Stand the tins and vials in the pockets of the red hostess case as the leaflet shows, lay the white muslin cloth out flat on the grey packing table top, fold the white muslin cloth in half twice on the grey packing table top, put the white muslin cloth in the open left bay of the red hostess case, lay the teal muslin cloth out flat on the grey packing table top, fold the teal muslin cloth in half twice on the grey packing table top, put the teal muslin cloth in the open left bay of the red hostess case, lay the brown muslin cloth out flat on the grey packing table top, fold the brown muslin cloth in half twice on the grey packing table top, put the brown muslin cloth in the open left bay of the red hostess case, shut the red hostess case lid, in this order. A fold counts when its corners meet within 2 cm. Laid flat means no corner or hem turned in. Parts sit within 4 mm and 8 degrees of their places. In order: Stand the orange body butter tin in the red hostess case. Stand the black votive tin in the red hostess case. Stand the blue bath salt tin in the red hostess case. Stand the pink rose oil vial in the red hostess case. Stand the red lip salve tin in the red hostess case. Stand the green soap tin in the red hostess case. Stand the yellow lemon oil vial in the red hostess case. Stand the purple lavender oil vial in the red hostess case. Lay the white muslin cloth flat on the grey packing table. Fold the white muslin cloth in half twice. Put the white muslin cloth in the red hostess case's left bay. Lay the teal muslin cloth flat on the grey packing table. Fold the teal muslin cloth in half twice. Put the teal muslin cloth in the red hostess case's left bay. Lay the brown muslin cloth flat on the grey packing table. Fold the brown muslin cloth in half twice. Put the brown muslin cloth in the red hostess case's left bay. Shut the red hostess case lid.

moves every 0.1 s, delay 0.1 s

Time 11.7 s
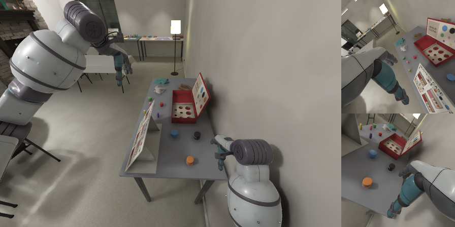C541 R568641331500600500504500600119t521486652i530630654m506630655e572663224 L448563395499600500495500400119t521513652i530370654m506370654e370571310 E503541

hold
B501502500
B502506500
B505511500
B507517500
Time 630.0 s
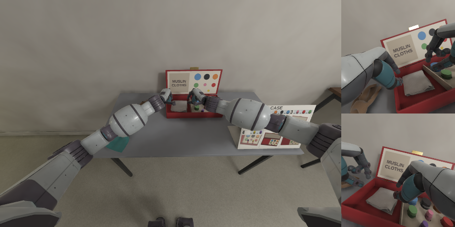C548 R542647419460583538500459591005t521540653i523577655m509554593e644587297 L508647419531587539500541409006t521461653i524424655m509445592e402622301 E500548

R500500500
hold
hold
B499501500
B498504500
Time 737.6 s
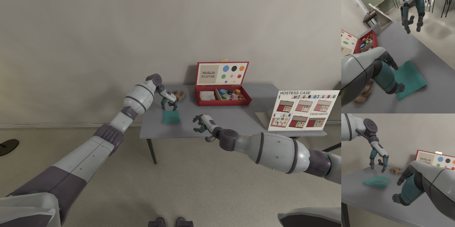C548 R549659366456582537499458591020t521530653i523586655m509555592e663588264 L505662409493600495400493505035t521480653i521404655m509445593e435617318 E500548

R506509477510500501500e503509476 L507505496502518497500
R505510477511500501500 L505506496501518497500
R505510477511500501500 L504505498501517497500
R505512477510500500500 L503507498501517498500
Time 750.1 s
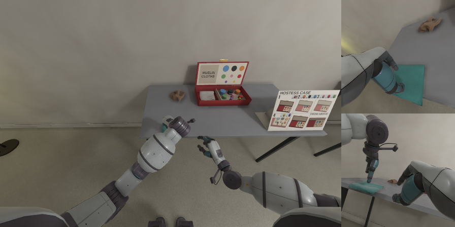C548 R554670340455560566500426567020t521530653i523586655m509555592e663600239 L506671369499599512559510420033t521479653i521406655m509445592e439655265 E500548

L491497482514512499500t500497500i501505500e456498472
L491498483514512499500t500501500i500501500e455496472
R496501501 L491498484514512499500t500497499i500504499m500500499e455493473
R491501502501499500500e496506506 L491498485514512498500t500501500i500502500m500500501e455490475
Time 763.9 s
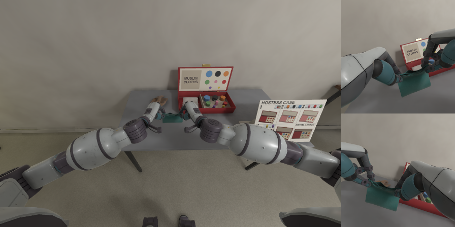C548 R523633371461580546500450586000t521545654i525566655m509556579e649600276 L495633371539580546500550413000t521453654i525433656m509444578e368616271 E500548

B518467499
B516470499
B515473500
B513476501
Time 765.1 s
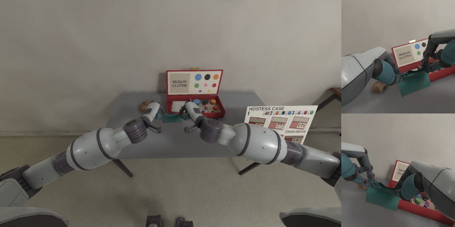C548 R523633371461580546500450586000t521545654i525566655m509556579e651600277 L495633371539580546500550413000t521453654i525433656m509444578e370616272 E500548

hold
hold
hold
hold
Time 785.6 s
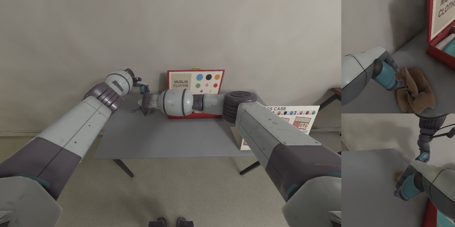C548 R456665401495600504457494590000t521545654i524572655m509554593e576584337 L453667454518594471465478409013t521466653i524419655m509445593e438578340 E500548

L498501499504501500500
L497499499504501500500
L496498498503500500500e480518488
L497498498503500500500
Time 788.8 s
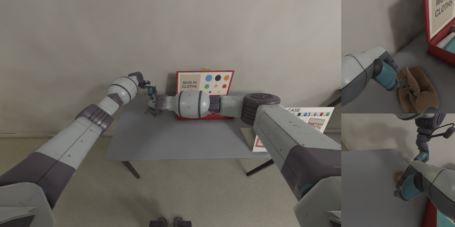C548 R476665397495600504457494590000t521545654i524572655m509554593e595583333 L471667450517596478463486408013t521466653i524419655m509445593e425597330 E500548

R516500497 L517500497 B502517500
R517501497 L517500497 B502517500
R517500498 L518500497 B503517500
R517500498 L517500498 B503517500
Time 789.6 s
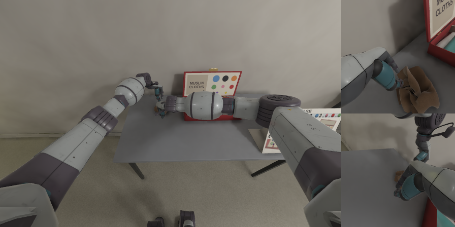C548 R490665395495600504457494590000t521545654i524572655m509554593e608581328 L485667448518596478463486408013t521466653i524419655m509445593e429599329 E500548

R516501497e514497494 L517500497 B502517499
R517501497 L517501497 B503517500
R516500497 L516500498 B503517500
R516499499 L516499499 B503516500
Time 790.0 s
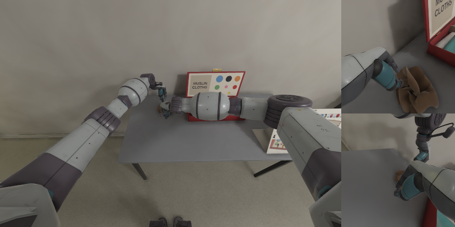C548 R497665394495600504457494590000t521545654i524572655m509554593e613579326 L492667447518596478463486408013t521466653i524419655m509445593e431600330 E500548

R515501497 L516500497 B502516500
R516501497 L516500497 B502515500
R515500498 L515499497 B502515500
R514499498e510494495 L514499498 B502514500
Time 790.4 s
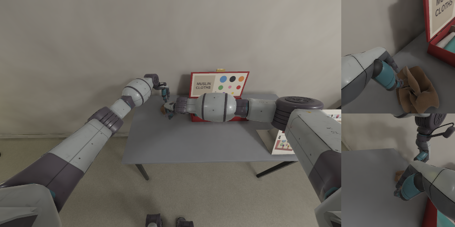C548 R504665393495600504457494590000t521545654i524572655m509554593e620579322 L500667445518596478463486408013t521466653i524419655m509445593e435601330 E500548

R514501498 L513501498 B502514500
R512500498 L512501498 B502513500
R512501498 L512501498 B502512500
R512500498 L512500498e503498502 B502511500
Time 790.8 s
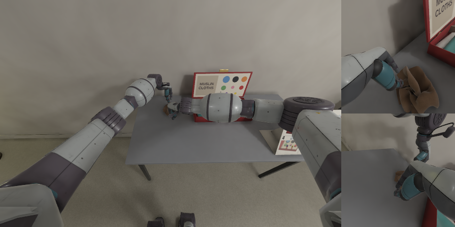C548 R509665392495600504457494590000t521545654i524572655m509554593e624577320 L505667445518596479463486408013t521466653i524419655m509445593e438601330 E500548

R511499499 L511499499 B502511500
R510500499 L509499499 B502510500
R509500499 L509501498 B501509500
R508500498 L508501499 B501508500
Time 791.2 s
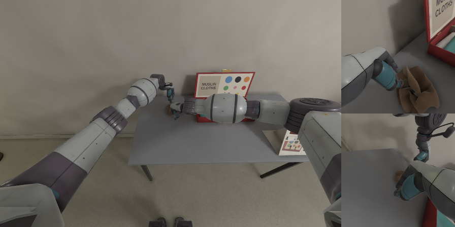C548 R515665391495600504457494590000t521545654i524572655m509554593e628577318 L510667444518596479463486408013t521466653i524419655m509445593e440600331 E500548

R507499498 L508500499 B501507500
R507500499 L507499499 B501506500
R506501500 L506500499 B501506500
R505501500 L504501499 B501505500
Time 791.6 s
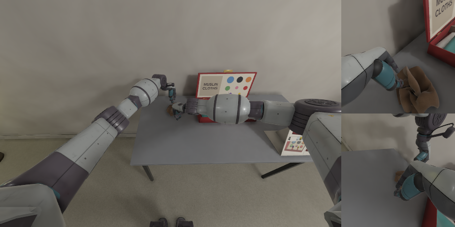C548 R518665391495600504457494590000t521545654i524572655m509554593e631576316 L513667444518596479463486408013t521466653i524419655m509445593e442601331 E500548

R503500500 L503500500 B501503500
R502499499 L502500500 B500502500
hold
R501500500
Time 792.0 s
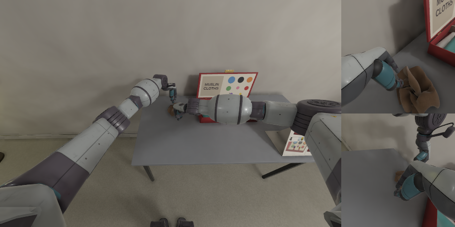C548 R519665390495600504457494590000t521545654i524572655m509554593e632576315 L515667443518596478463486408013t521466653i524419655m509445593e443601331 E500548

R500500500
L500500500
hold
hold
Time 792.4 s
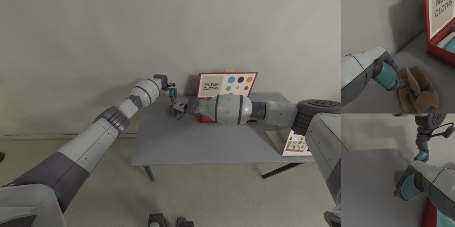C548 R519665390495600504457494590000t521545654i524572655m509554593e632576315 L515667443518596479463486408013t521466653i524419655m509445593e442601331 E500548

hold
R499500500500499499500 L500501501t500496500i500502500
R498500501500497497500 L501502501t500494500i500505500
R497500501500496496500 L502504502t500494500
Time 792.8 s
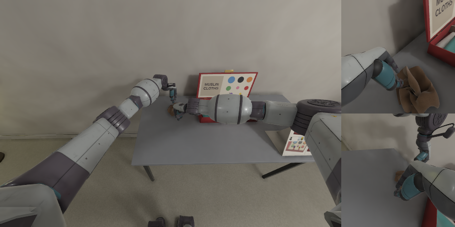C548 R519665390496600504456495590000t521545654i524572655m509554593e631576315 L515667444518596479463486408011t521464653i524420655m509445593e443601331 E500548

R496501501500495494500 L501506503t500495500i500505500
R496502502500493493500 L501507504t500495500i501505500
R495502503500492492500 L502508504t500499500i500501500
R494502503500491492500 L503508503t500496499i501505499m500500498
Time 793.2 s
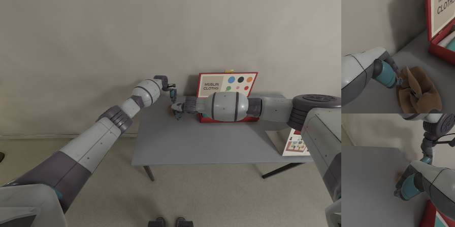C548 R518666391505600504448499585000t521545654i524572655m509554593e628573319 L515670445518596478463486408001t522457653i524426655m509445593e445600331 E500548

R495503503500491492500 L501509502t500499500i500501500m500501500
R495502504501492492500 L500509502t500498499i500502499
R494504504501492492500 L501508502t501494498i501505498m500500498
R495504505502491492500e486491511 L501509501t499500500i500500501m500499500
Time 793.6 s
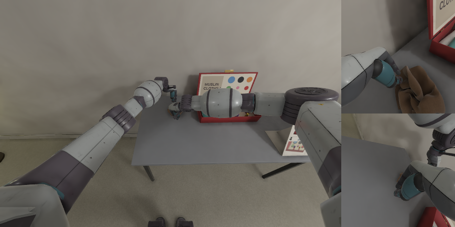C548 R516667393516599507437505578000t521545654i524572655m509554593e623570324 L516673446518596478463486408000t522455653i524429654m509446593e449599332 E500548

R496504504502491493500e487491510 L500509500t499500500i500500501
R495505504502492493500 L500508500t500497499i500503499m500500498
R495506504502491493500 L500507500500499500500t500501501i500499500m500500501
R495505505503491493500 L500504500t500502501
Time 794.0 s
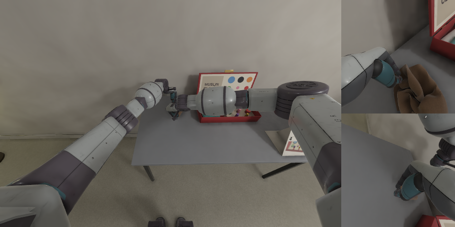C548 R514669395525596512428510569000t521545654i524572655m509554593e617567328 L516677446518596478463486408000t522452652i525432654m509445591e452600332 E500548

R496505505503491493500 L500503500
R496506505503491494500
R496506506503491494500
R496507506503491494500
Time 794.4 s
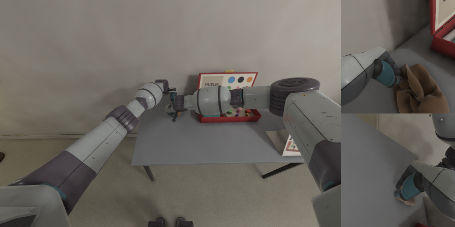C548 R513671397531593520421514560000t521545654i524572655m509554593e612566331 L516678446518596478464486408000t521455653i524428655m509445593e453600332 E500548

R496508507504491494500
R496509507504491494500e488498506
R497510506504491495500e489498505
R498508507504492496500e492500504 L500500500
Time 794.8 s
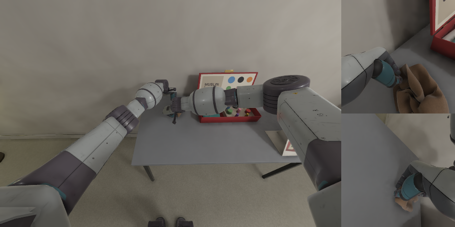C548 R512675401537588530415519549000t521545654i524572655m509554593e607565333 L516678446518596478464486408000t521455653i524428655m509445593e452600332 E500548

R498507505503493497500
R498506503502495497500
R500503504502497498500
hold
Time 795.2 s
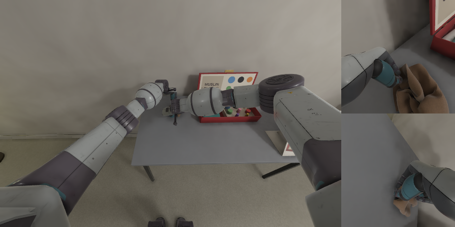C548 R511678403538585537412521542000t521545654i524572655m509554593e604565335 L516678446518596479464486408000t521455653i524428655m509445593e452600331 E500548

hold
hold
hold
R500500503 L499502501
R500501505 L498505501
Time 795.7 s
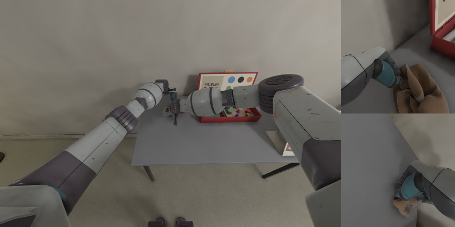C548 R511678403538584538411521541000t521545654i524572655m509554593e604565335 L516678446518596479464486408000t521455653i524428655m509445593e452600331 E500548

R501501508 L499505500
R502501509 L500504500
R502501509 L500503500
R501501509 L500504500
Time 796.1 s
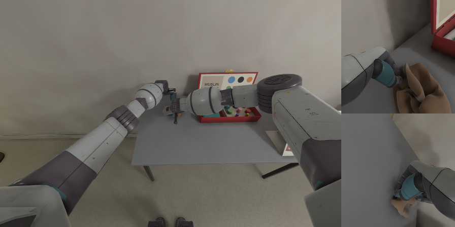C548 R512678407538584538411521541000t521545654i524572655m509554593e603565335 L516679446518596479464486408000t521455653i524429655m509445593e453600332 E500548

R501501508
R501500508
R501501506 L499504499i499498501
R501501505
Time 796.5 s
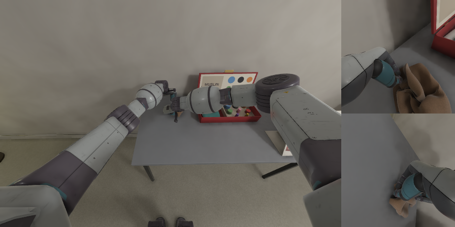C548 R512679410538584538411521541000t521545654i524572655m509554593e601565336 L516680447518596479464487408000t521455653i525430654m509445593e454600332 E500548

R502502503 Li499497501
R501502501
R500502501
R500502501 Li499496501
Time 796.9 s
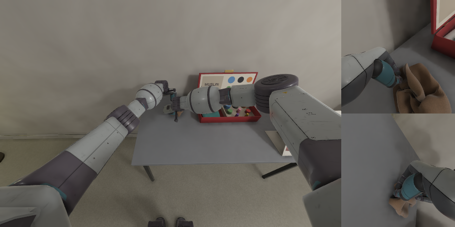C548 R512680411537584538411521541000t521545654i524572655m509554593e601566336 L516680447518596479463487408000t521455653i524430655m509445593e454600332 E500548

hold
hold
R501502498 L499503500i499496501
R502502495
R502502492 L499502500
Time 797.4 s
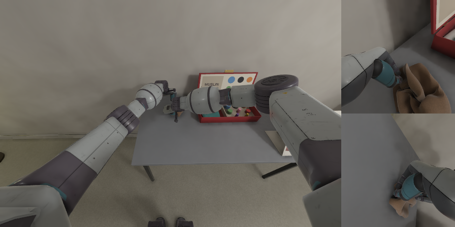C548 R512680411537584538411520541000t521545654i524571655m509554593e601566336 L516679447518596479463487408000t521455653i524430655m509445593e454600332 E500548

R503502489e505498498 Li499495501
R504502486
R504502484
R504502483
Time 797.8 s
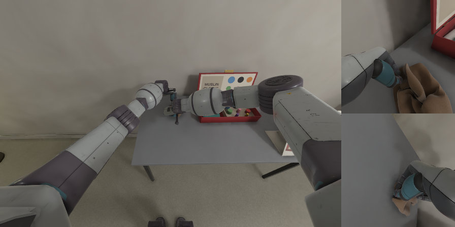C548 R514680406537584539411520541000t521545654i524571655m509554593e604566335 L516679447518596479463487408000t521455653i524428655m509445593e454600332 E500548

R505502483
R505502484
R505502484 L500503500i499497501
R506502484
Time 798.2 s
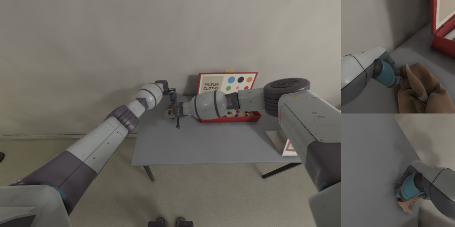C548 R515680399537584539411520541000t521545654i524572655m509554593e609567332 L516679447518596479463487408000t521455653i524428655m509445593e454600332 E500548

R506502483
R506502483e509499496
R507502484
R507502484
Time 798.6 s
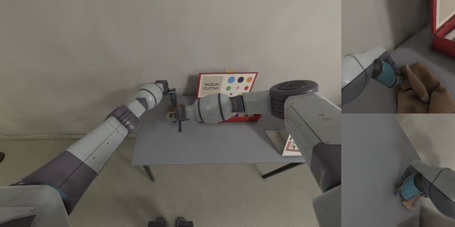C548 R518680392537584539411520541000t521545654i524572655m509554593e613568330 L516679447518596479464487408000t521455653i524428655m509445593e454600332 E500548

R507502485
R506502487
R505503489
R504503492
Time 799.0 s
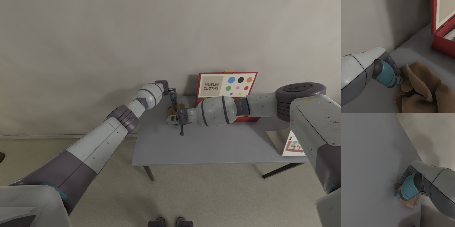C548 R520679386537584539411520541000t521545654i524572655m509554593e617568327 L516679447518596479464487408000t521455653i524428655m509445593e454600332 E500548

R503503494
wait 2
R501503499
hold
Ri500500499
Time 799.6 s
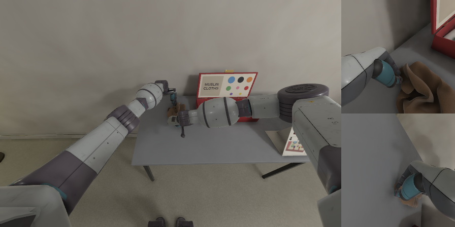C548 R521680384537584539411520541000t521545654i524572655m509554593e619569326 L516679447518596479463487408000t521455653i524428655m509445593e454600332 E500548

R502503498
R504502495 Li499497500
R506502492
R508502490
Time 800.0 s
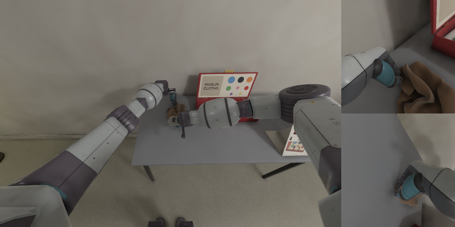C548 R522680382537584538411521541000t521545654i524572654m509554593e620569326 L516679447518596479463487408000t521455653i524428655m509445593e454600332 E500548

R510502488i500500501e510498494
R511502486e511497493
R511502484
R512503484
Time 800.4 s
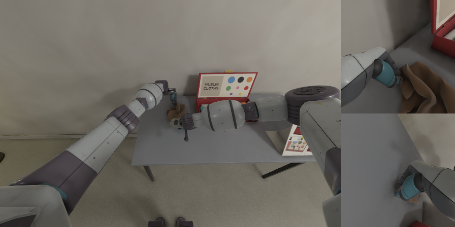C548 R525680378537584539411520541000t521545654i524572655m509554593e624569323 L516680447518596479463487408000t521455653i524428655m509445593e454600332 E500548

R512503485 Li499498501
R511503485
R510503487
R508503489i500499500
